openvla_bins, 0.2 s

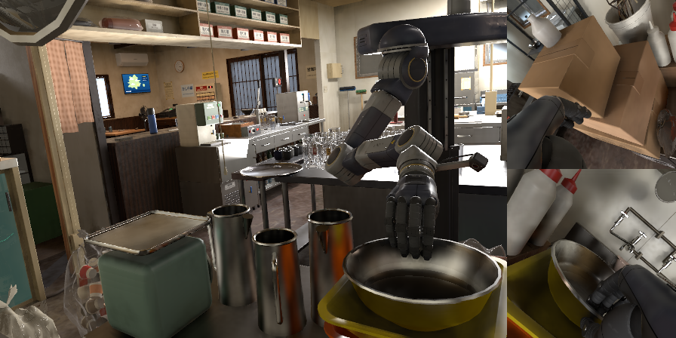R 275 134 637, -9 98 -20, -43 -22 -88, 0, tips 16 43 121, 20 57 124, 4 57 123, -13 60 122, -28 65 109. L 612 -184 721, 10 98 20, -18 -18 97, 96, tips 15 12 123, 21 -106 124, 4 -106 125, -13 -107 122, -28 -104 102. Camera 482, -9 -98 -19

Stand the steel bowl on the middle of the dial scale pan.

127 120 126 120 130 138 0 128 130 128 128 126 127 128 127 128 128 125 127 129 127 127 128 128 128 128 128 128 255 128 128 128 128 128 128 128 128 128 128 128 128 128 128 128
